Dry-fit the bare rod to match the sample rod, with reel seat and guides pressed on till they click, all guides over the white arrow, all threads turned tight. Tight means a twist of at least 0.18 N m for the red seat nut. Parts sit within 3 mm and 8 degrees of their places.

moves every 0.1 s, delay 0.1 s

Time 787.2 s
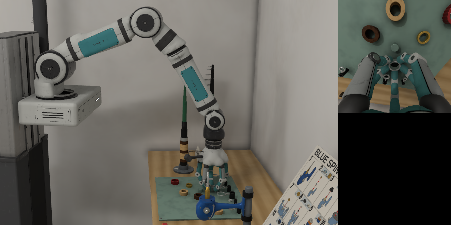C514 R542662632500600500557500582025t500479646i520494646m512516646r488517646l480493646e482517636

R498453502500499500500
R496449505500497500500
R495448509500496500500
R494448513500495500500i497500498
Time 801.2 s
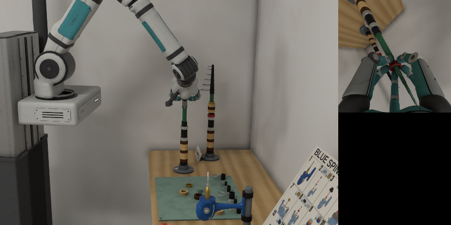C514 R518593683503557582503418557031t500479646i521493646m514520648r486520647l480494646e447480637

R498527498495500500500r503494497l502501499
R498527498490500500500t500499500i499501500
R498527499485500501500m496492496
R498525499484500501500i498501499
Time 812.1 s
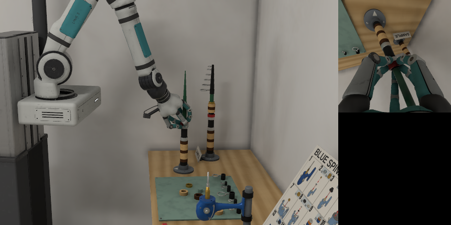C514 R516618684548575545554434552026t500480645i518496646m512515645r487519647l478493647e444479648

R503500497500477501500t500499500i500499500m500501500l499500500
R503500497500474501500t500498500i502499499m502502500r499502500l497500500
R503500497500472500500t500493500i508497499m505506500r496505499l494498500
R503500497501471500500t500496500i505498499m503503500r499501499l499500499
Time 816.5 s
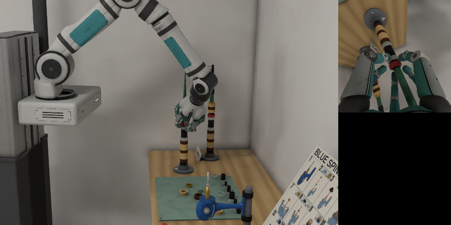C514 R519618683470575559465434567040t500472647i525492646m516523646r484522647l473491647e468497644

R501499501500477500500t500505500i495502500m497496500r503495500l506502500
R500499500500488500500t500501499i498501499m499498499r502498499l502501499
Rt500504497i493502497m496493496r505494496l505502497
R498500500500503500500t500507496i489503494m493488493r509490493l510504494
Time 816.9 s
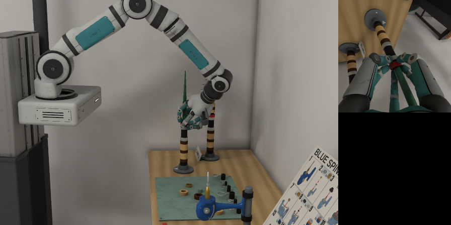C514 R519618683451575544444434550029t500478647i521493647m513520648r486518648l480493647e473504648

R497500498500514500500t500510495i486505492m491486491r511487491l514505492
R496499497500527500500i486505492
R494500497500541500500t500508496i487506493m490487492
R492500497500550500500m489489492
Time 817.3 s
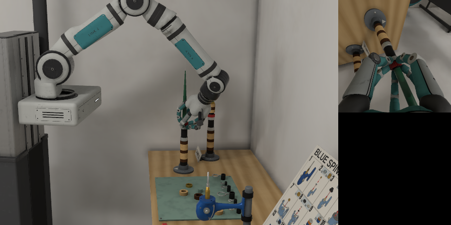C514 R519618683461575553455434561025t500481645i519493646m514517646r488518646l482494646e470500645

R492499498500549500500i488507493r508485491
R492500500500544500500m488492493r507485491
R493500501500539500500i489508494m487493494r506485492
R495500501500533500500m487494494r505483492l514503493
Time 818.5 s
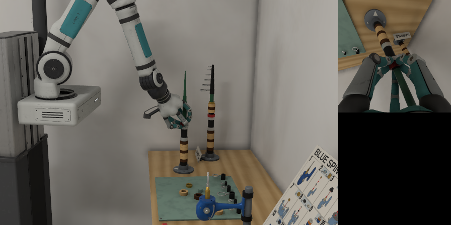C514 R516618683550575543557434549025t500481645i517495645m513515645r488519647l480494646e443478649

R501500499500491500500m500501500r501501500
R502500498500483500500t500499500i501499500m500501500r501501500l499500500
R503500498500480500500t500499500i501499500m500501500l499500500
R503500498501478500500t500498500i502499500m501501500r500501499l498500500
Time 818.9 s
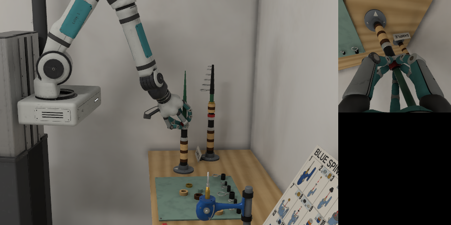C514 R516618683546575547552434555028t500480645i518494646m514516646r488522648l479493646e444479647

R503500498501475500500t500494500i506498500m503504500r497504499l495499500
R503499498500473500500t500488500i511496500m506510500r494506499l491497499
R503499498500472500500t500490501i506498501m503507501r496502500l496499500
R503499498500468500500t500498501m500503501r498499500
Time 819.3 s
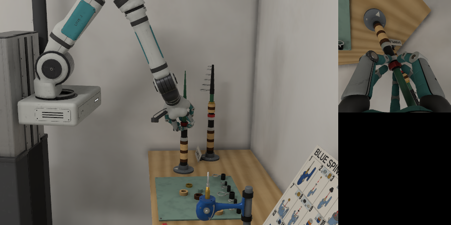C514 R517619683526575561529434570038t500473646i524492646m517520646r486525647l474492646e451483643

R504499498500462500500t500503501i499501501m498499501r500497500l502500501
R505499499500457500500t500502500m499499500r501497500
R505500500500454501500t500503500i495502500m497497500r503495500l505501500
R504500501500455500500t500506500i493502500m496494500r504493500l507502500
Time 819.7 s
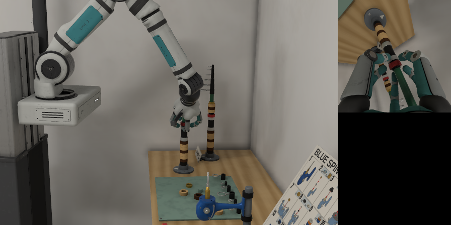C514 R518618683489575565487434574041t500471647i527491647m517523647r484523647l473491647e462491642

R503499502500460500500t500509500i495502500m494492500r503495500
R502499502500469500500t500505500i495502500m497496500r503495500l505502500
R501499501500481500500t500503500i499500500m500500499r500500499l505502500
R499500500500491500500t500502498i494501497m497494496r504495497l505502497
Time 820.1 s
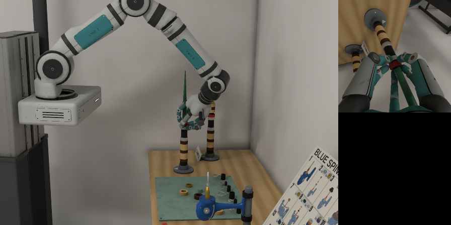C514 R519619683454575547447434554029t500478647i522493647m513519648r486518647l479493647e472502647

Rt500506496i489503494m493488493r508492494l509503494
R498499499500506500500t500509495i484505491m490484491r511487492l513505491
R497499497500518500500r511488492l514505492
R495499496501531500500
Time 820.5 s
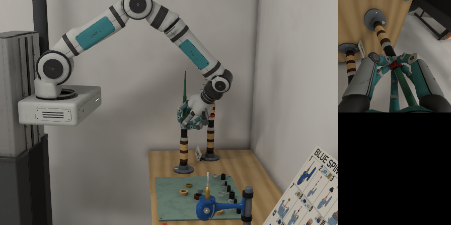C514 R519619684452575545445434552026t500480645i520493646m513518646r487517646l482493646e473503648

R493500497501545500500t500506498i488506494m490489493r509489493l511504495
R492500497500551500500t500506497i487507493m488489492r510486492l513505494
R492500499500548500500m488491493r509485491l513505493
R493500500500543500500m487492494r508484491l515504492
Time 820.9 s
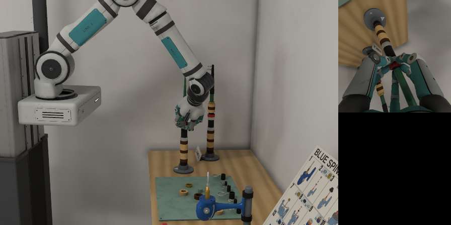C514 R518618683486575565485434573025t500481645i518493646m514515645r489519647l481494646e463492642

R494500501499537500500i490508493m487494494r506484491
R495500501499531500500
R496500501500527500500i490509494m486495494r504482491
R496500501500525500500i491509495r503481491
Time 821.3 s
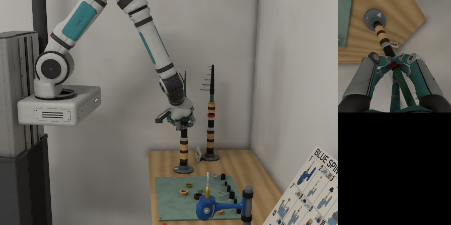C514 R517618683524575561527434571025t500481645i517493645m514514645r491520647l480494647e451483643

R496500502500525500500
R497500502500523500500m485496494r502480490l516503491
R497500501500521500500
R498500501501519501500i492508495m486496495r502479490
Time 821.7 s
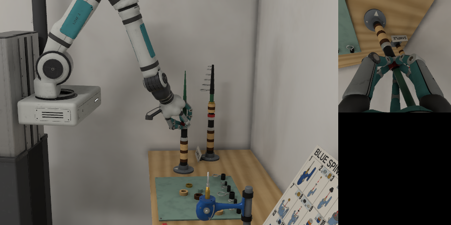C514 R516618683544575549550434556025t500481645i517494645m513514645r490520647l480494647e445479647

R498501500501512501500
Ri493505495m486497495
R500501499500501500500i493504496l517505491
Ri493503496
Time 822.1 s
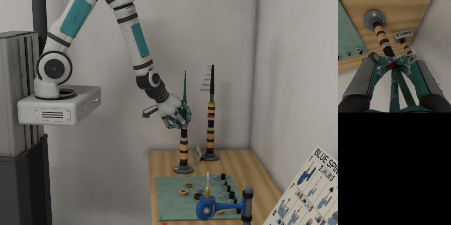C514 R516618684552575540560434546024t500481645i517497645m513514645r487519647l480493646e442478649

Rm486498495
Rt500504498i495502497m493496496r506486492l513504493
R500501499500497501500t500501499i498501499m496499499r502495498l505501498
R501501498500493501500t500499500i501500500m500501500r499500500l499500500
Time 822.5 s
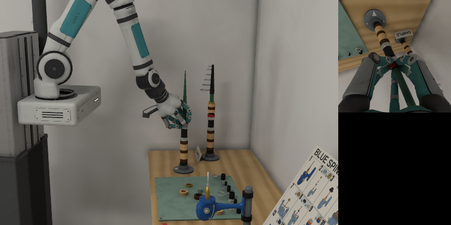C514 R516618684552575540559434546025t500481645i517496645m513514645r486519647l480493646e442478650

R502501498500487500500r499500500
R503500498500482500500t500499500m500501500r499500500l499500500
R503500498500480500500t500499500i501499500m500501500l499500500
R503500498501477500500t500497500i502499500m501502500r499502500l497499500
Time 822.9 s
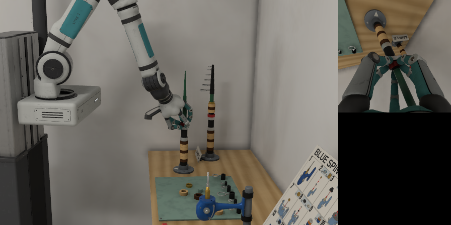C514 R516618683542576550548435558029t500479645i520496645m515516645r485520647l478493647e445479647

R503500498501474500500t500491501i508496500m503507500r496506499l492498500
R504500498500472500500t500485501i514493500m506512500r495508499l490497500
R504499498500471500500t500496501i504497501m501504501r500501499l499500500
R503498498500466500500i500499501r501498500l502500500
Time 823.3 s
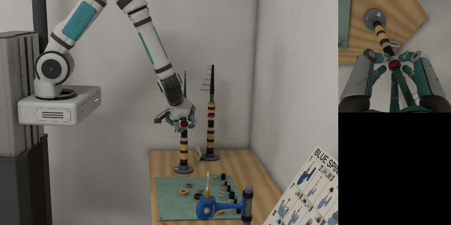C514 R517619683519575563522434572046t500468646i529492646m518524645r481526647l471490647e452483643

R504499498500460500500t500499501i501499501m500501501r500499500l501500500
R505500499500455500500t500500501i499500500m499499500r501498500l503501500
R505500501500453500500t500504500i496501500m497497500r503496500l505502500
R504499502500457500500t500509500i492502500m495493500r506493500l509503500
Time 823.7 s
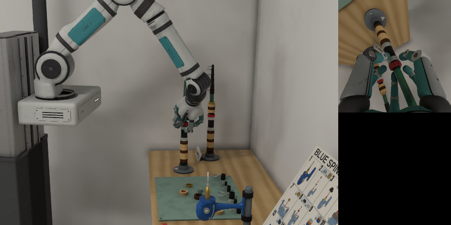C514 R518619683479576562475434571043t500469647i528491647m517524646r483523647l473491647e463492642

R503499502500463500500t500511500i490503500m494492500r506492500l505502500
R501499501500474500500t500505500i495501500m497496500r503496500l506502500
R500499500500485500500t500501500i495502500m500500499r500500499
Rt500503498i495501497m497494497r504496497l505502498
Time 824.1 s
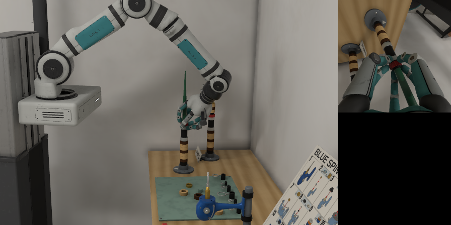C514 R519619683452576545445435552029t500478647i521493647m513520648r486518648l480493647e473503647

R498500500500501500500t500507496i490503494m494489494r507491494l509503494
R497500499500511500500t500510495i485504491m490485492r511487492l515505491
R496499497500522500500t500510495m489486491r511487492l515505491
R494499496501536500500i485505492r510487492
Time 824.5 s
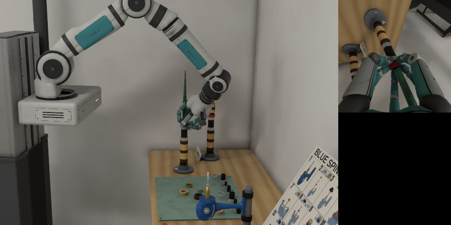C514 R519619683456576548449435556026t500480646i520493646m514518647r488517646l481494646e472503647

R492499497501549500500m488488492r509486492l515504492
R492499498500550500500i487506493m488489492r508484491l515503492
R492500499500546500500t500508496i488507493m487492493
R493500501500542500500i490508494m486494494r507482490l516503491
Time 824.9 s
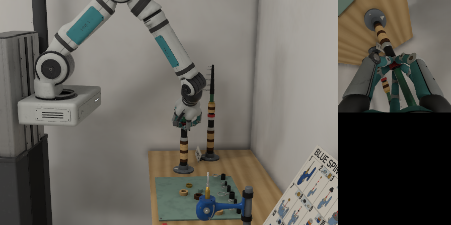C514 R518619683497575566495434575025t500481645i517492645m515514645r489519647l481494646e461490641

R495500501500535501500i491509494r505482490l516502492
R496500501500529501500m486495494r504480490
R496500502500526500500
R496501502500526500500i492508495m485496494
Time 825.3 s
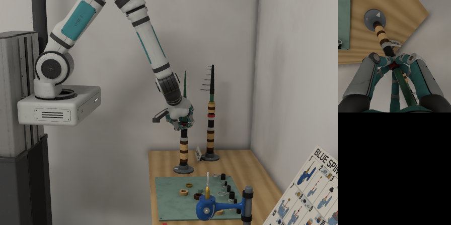C514 R517618683528575559533434568025t500481645i517494645m514514645r488519647l480494647e451483643

R497501502500525500500m485498495
R497501502500522501500i492506496l518503491
R498501502500521501500i493504496l517502491
R498501501500516501500t500505498i496502498m493498498r504489495l510502496
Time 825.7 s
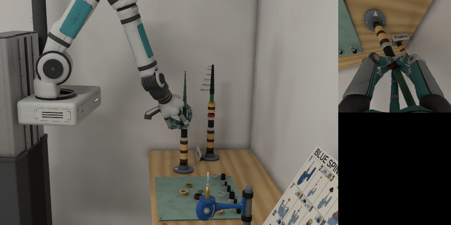C514 R516618684547575546554434553024t500481645i517495645m514513645r487518647l480493647e445479647

R499501500500505501500t500501500i499500500m499500500r500498500l501501500
R500501498500494500500t500499500i501500500m501500500r499499500l499500500
R502501498500485500500i501500500m501501500r499499499
R503501498500481500500t500499500i501499500m500501500r499499499
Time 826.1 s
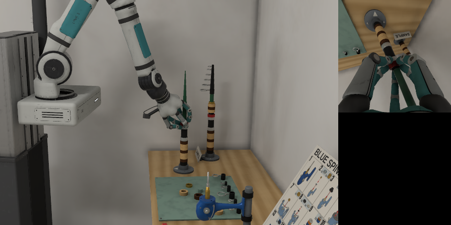C514 R516618683548575545555434552028t500480646i518495645m515514645r486521648l478493647e443479648

R503501498500479500500t500499500i501499500m500501500l499500500
R503500498501476500500t500495499i504498499m502504499r497503499l496499499
R503499498501473501500t500489500i510496500m505509500r495506499l491498499
R503500497500473501500t500485500i513495500m507513501r494508499l488497499
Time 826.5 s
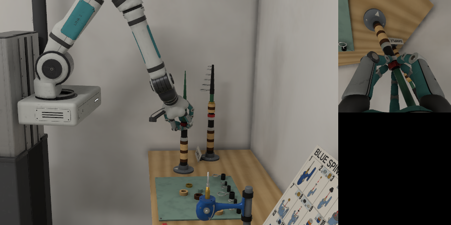C514 R517619683530575559534434567033t500476645i521494645m516517644r484521647l476492647e449481644

R503500497500469500500t500497501i503498501m500505502r500501500l498500500
R504499499500463499500t500503501i499500501m497500501r502498500
R505499499500458500500t500501501i500500501m499500501r501499500l502501500
R505499500500454500500t500502500i498501500m498498500r502497500l503501500
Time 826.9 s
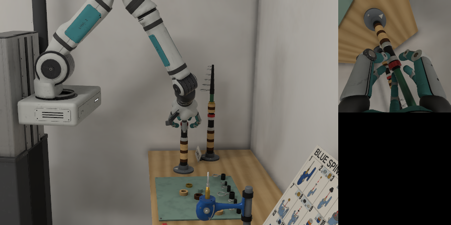C514 R518619683497575566496434575044t500470647i528491646m518524646r483524646l471491646e458488641

R505499500500454500500t500504500i495501500m497496500r503495500l506502500
R504500501500459500500t500509500i491503500m495493500r506492500l509503500
R502500502500467500500t500510500i490503500m494491500r506492500l510503500
R500499501500479500500t500505500i495501500m497496500r503496500l505501500
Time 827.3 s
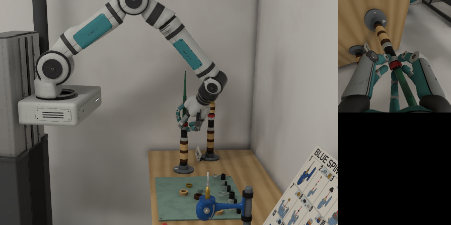C514 R519619683458575550451434558033t500476647i523493647m515520647r486519647l478493647e471500645

R500499500500489500500t500503500i500500499m500501500r500501500l504501500
R499500500t500503498i494502497m496494496r505496497l504502497
R498500499500504500500t500506496i489503494m493489493r509491494l509504494
R496500498500516500500t500509495i484505492m490484491r512486491l514505492
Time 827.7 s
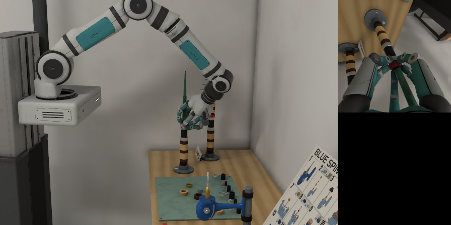C514 R519619683451575543444434550029t500479646i521493646m514520647r486518647l481494647e474504648

R495499497500529500500m489485491l514505492
R493499496500542500500
R492500497500550500500i486507493m488489492r510486491
R492500499500549500500i488508493r510484490
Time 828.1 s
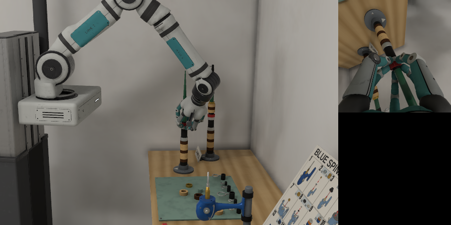C514 R518619683478575562475434571025t500481645i518492645m515515646r488519647l481495646e467496643

R493500500500544500500m487493494r509483490l515504492
R494500501500539500500i490509494r506482490
R495500501500532500500
R496500501500527500500i491510495m486495495r503479490l516503492
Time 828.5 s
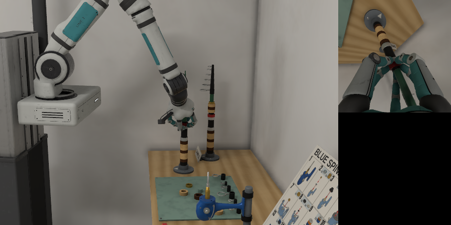C514 R517619683519576563522435572025t500481645i516492645m514514645r491522647l480495646e454485642

R496500502501526500500
R497500502501525500500i492510494r502478489l517503491
R497500502500523500500
R498501502500522500500i493508495m486497495r503478489l517504491
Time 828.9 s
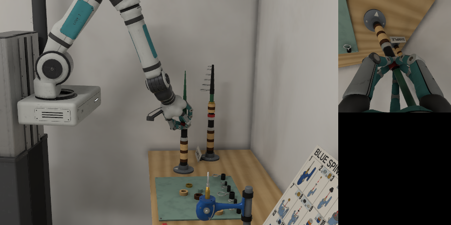C514 R516619683541575552547434559025t500481645i517495645m514514645r488520647l480494646e447480645

R498501502500521500500t500506497i494505496m488498496r505482491l514503493
Rt500502499i497502499m495499498r503493497l506502497
R500501499500499501500t500499500i500499500m501500500r501501500l500501500
R501500498500489501500r501501500l500500499
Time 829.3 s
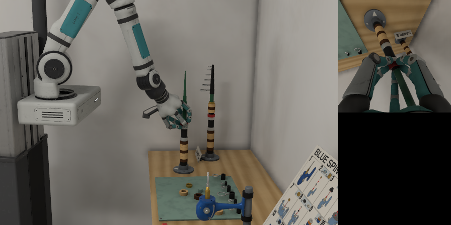C514 R516619684551575541558434548026t500481645i517496645m514514645r486520648l479494647e443478649

R503500498500483500500t500499500i501499500m501500500l500499500
R503500498501480500500t500499500m500501500r500500499l499499500
R503500498501477500500t500497500i502499500m501502500r499501500l498500500
R503500498500475500500t500493500i506497500m503506500r497505499l494499500
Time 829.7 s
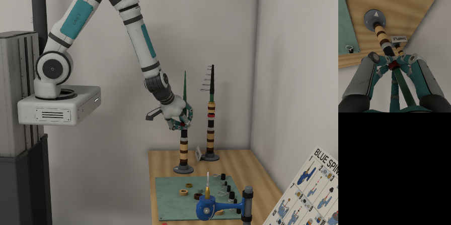C514 R516619683539575553544434561030t500479646i520495646m515516646r486521647l478493647e446480646

R503500498500473500500t500488500i512494500m505510500r495506499l491497500
R503499498500472500500t500496501i505497501m500504501r499499500l499499500
R504499498500467500500i502499501m499502501r500498500l500499500
R504499498500461500500t500500501i502500501m500502501r500499500l501500500
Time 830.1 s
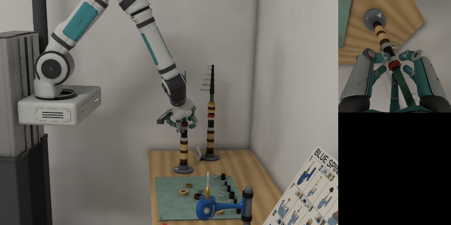C514 R517619683513575564515434574043t500470646i528491646m518523646r483524647l472491647e454484642

R505499499500456500500t500501500i499501500m498499500r501498499l502501500
R505499500500453500500t500504500i495502500m497496500r503495500l506502500
R504500501500456500500t500508500i491503500m494493500r505493500l509503500
R503500502500462500500t500510500i490503500m497496500l505502500
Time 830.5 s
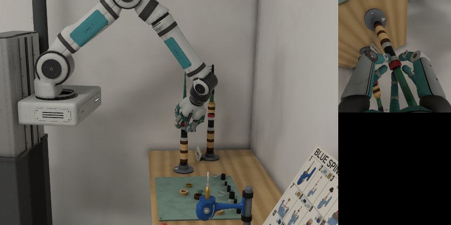C514 R519619683470576558465435567036t500474647i525492647m515521647r485521647l476492647e466495643

R502499502500471500500t500505500i495501500m499499500r502498500l505502500
R500499501500482500500t500501499i498500499m498496498r503498499l503501499
R498500500501492500500t500503497i493502496m494490495r506494496l507502496
R498500500501499500500t500507496i488503493m491486492r509489493l511504494
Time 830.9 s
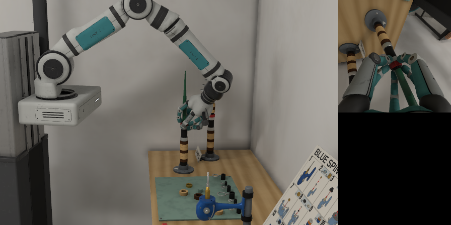C514 R519619683451576543443435550030t500478647i521494647m514520648r486518647l481493647e473504648

R498499498500509500500t500510495i485505491m490484490r511487491l514506492
R496499497500520500500r511488492
R494499497500534500500t500508496m489486491
R493499496500547500500i487506493m488487492l514505492
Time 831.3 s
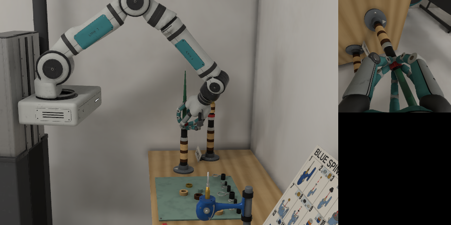C514 R519619683461575553455434560026t500481645i519493645m514517646r487518647l481494646e472501646

R492499497500551500500t500507497m488489493
R492499499500547500500i489508494m487491493r510485491l515504492
R493500500501542500500i490509494r509483490
R495500501500536500500i491509495m486495495r507481490l516503492
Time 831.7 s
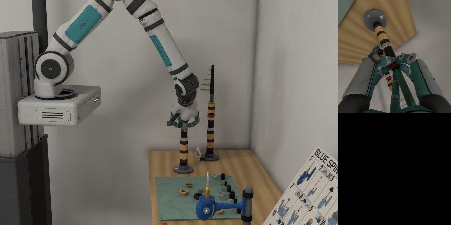C514 R517619683505575566506434575026t500481645i517492645m514514645r490521647l480495647e459488641

R496500501500529500500i492509495r504481490
R496500501500526500500i492509495m486495495r503479490l517503491
R497500502500526500500m486496495r502478490
R497500502500525500500
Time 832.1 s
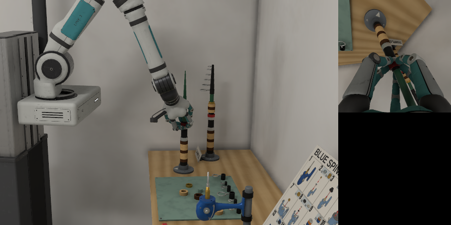C514 R516619683533575557538434565025t500481645i517494645m514514645r490521647l480494647e449482644

R497500501500523500500i493508496m485497495r502478490
R498500501501521500500
R498500501501518501500
R499500500500511501500i494506496m486497495r502477489
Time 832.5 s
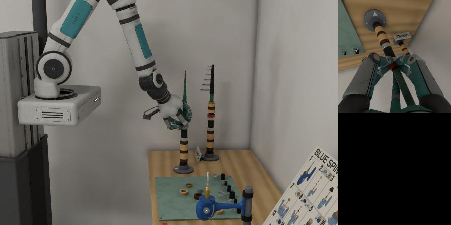C514 R516619684550575543557434549026t500481645i517496645m513515646r490522648l479493647e444479648

hold
Rt500506497i494504496
hold
R500501498501499500500t500504498i496502498m493496497r505487494l512503494
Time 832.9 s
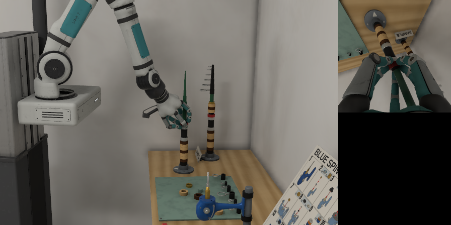C514 R516619684552576540560435546025t500481645i517497645m513514645r487520648l479493647e443478650

R500501498501496500500t500501500i499501500m498500500r501497499l503501499
R501501498500492500500t500499500i501500500m500501500r500501500l499500500
R502500498500486500500
R503500498500482500500t500499500m500500499l499499500
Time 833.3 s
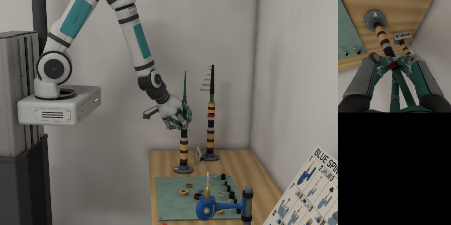C514 R516619683549575544555434551029t500480646i519497645m514516646r487523648l478493647e444479649

R503500498500479501500t500498500i501499500m500500499r499500500l499500500
R503500498500476500500t500496500i503498500m501502500r498502500l496499500
R504499498501474500500t500491500i509495500m503507500r495505499l493498500
R503499498501472500500t500489501i513493500m506512500r494506499l491497500
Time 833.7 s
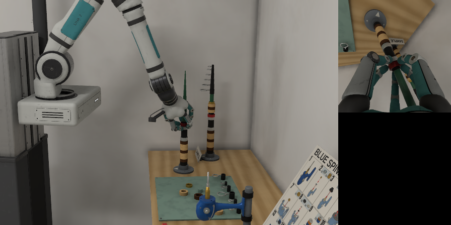C514 R516619683531575558536434566033t500477646i521496645m515518646r485523648l476492647e448481644

R503499498500470500500t500498501i503497501m501504500r499499499l499500500
R504499499500464500500t500501500i500499501
R505499499500459500500t500501501i500499501m499500501r501497500
R505500499500455500500t500502500i498500500m498498500r502496499l505501499
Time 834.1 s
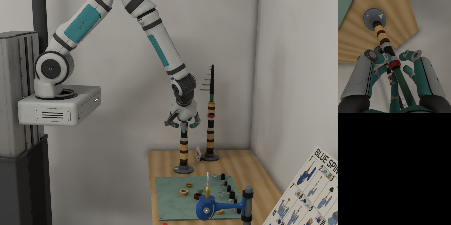C514 R518619683499575566499434575042t500472646i528491646m517524646r483524647l473491647e458487641

R504500500500454500500t500506500i495501500m497495500r504494499l506502499
R504499501500458500500t500509500i492503500m495492500r506492500
R503499502500465500500t500505500i490503500m494492500r503496500l505501500
R501499502500476500500t500505500i495502500m499498500r501500500l504501500
